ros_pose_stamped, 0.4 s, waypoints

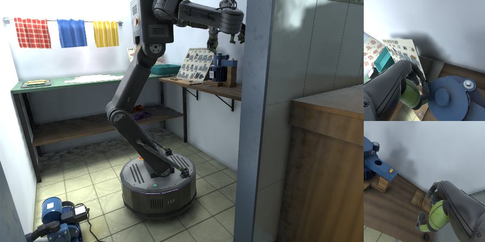R 473 -185 1035, 0 0 -100, 99 14 0, 23, tips 17 21 106, 17 73 107, 6 44 74, -10 40 66, -21 39 60. L 523 161 970, 0 0 -100, -44 -90 0, 3, tips 18 -34 106, 19 -60 108, 6 -44 74, -10 -40 66, -21 -39 60. Base. Camera -329 -1296 1027, 35 88 -32, 93 -38 -3
right_pose: {position: {x: 0.4728, y: -0.1849, z: 1.0353}, orientation: {x: 0.658, y: 0.753, z: 0.000, w: 0.002}}
right_gripper: {position: 0.0230}
right_thumb: {thumb_x: 0.0168, thumb_y: 0.0205, thumb_z: 0.1061}
right_index: {index_x: 0.0169, index_y: 0.0732, index_z: 0.1073}
right_middle: {middle_x: 0.0062, middle_y: 0.0438, middle_z: 0.0743}
right_ring: {ring_x: -0.0097, ring_y: 0.0399, ring_z: 0.0658}
right_little: {little_x: -0.0209, little_y: 0.0392, little_z: 0.0597}
left_pose: {position: {x: 0.5232, y: 0.1611, z: 0.9697}, orientation: {x: 0.974, y: -0.226, z: 0.001, w: 0.000}}
left_gripper: {position: 0.0033}
left_thumb: {thumb_x: 0.0176, thumb_y: -0.0336, thumb_z: 0.1065}
left_index: {index_x: 0.0185, index_y: -0.0600, index_z: 0.1082}
left_middle: {middle_x: 0.0062, middle_y: -0.0437, middle_z: 0.0740}
left_ring: {ring_x: -0.0096, ring_y: -0.0403, ring_z: 0.0661}
left_little: {little_x: -0.0209, little_y: -0.0391, little_z: 0.0597}
base: {forward: 0.0000, left: 0.0000, turn_left: 0.000}

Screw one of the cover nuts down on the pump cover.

right_pose: {position: {x: 0.4730, y: -0.1849, z: 1.0356}, orientation: {x: 0.658, y: 0.753, z: 0.000, w: 0.002}}
right_gripper: {position: 0.0236}
right_thumb: {thumb_x: 0.0168, thumb_y: 0.0205, thumb_z: 0.1062}
right_index: {index_x: 0.0166, index_y: 0.0740, index_z: 0.1076}
right_middle: {middle_x: 0.0062, middle_y: 0.0439, middle_z: 0.0744}
right_ring: {ring_x: -0.0097, ring_y: 0.0399, ring_z: 0.0656}
right_little: {little_x: -0.0206, little_y: 0.0392, little_z: 0.0599}
left_pose: {position: {x: 0.5240, y: 0.1614, z: 0.9686}, orientation: {x: 0.931, y: -0.366, z: -0.002, w: -0.003}}
left_gripper: {position: 0.0000}
left_thumb: {thumb_x: 0.0186, thumb_y: -0.0391, thumb_z: 0.1028}
left_index: {index_x: 0.0193, index_y: -0.0539, index_z: 0.1044}
left_middle: {middle_x: 0.0062, middle_y: -0.0437, middle_z: 0.0710}
left_ring: {ring_x: -0.0096, ring_y: -0.0403, ring_z: 0.0632}
left_little: {little_x: -0.0209, little_y: -0.0391, little_z: 0.0568}
base: {forward: 0.0001, left: 0.0000, turn_left: 0.000}
